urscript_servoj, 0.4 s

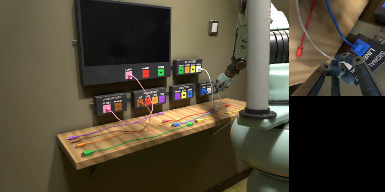R joints 44 47 100 -93 -27 58, 505 -361 886, 59 0 -81, 81 -1 59, 13, tips 0 28 102, 8 0 142, -8 -1 141. Torso joints 312. Base. Camera -368 763 1171, 81 -54 -22, -56 -83 -1
servoj([0.7692, 0.8147, 1.7453, -1.6194, -0.4786, 1.0042])
rq_move(231)
set_thumb([0.000, 0.028, 0.102])
set_index([0.008, 0.000, 0.142])
set_middle([-0.008, -0.001, 0.141])
set_torso([0.312])
set_base([0.000, 0.000, 0.0000])

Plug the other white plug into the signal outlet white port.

servoj([0.7588, 0.8257, 1.7233, -1.6310, -0.4731, 1.0268])
rq_move(228)
set_thumb([0.000, 0.029, 0.102])
set_index([-0.009, -0.003, 0.132])
set_middle([0.008, -0.002, 0.132])
set_base([0.000, 0.000, 0.0004])
